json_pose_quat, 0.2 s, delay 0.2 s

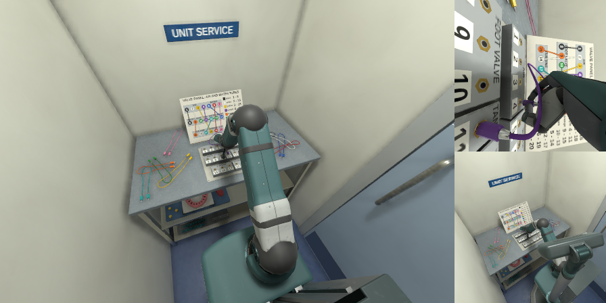R 715 -68 48, 40 -50 -77, 83 56 7, 1, tips 16 34 107, 18 56 109, 7 44 64. Base. Head -19 47. Camera 15 147 740, 65 -22 -73, -32 -95 0
{"arm": {"position": [0.715, -0.068, 0.048], "rotation": [0.314, 0.452, 0.825, -0.131], "gripper": 0.001, "thumb": [0.016, 0.034, 0.107], "index": [0.018, 0.056, 0.109], "middle": [0.007, 0.044, 0.064]}, "base": [0.000, 0.000, 0.000], "head": [-0.327, 0.820]}

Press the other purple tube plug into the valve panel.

{"arm": {"position": [0.713, -0.067, 0.038], "rotation": [0.312, 0.452, 0.825, -0.133], "gripper": 0.000, "thumb": [0.021, 0.057, 0.092], "index": [0.024, 0.036, 0.093], "middle": [0.007, 0.044, 0.063]}}
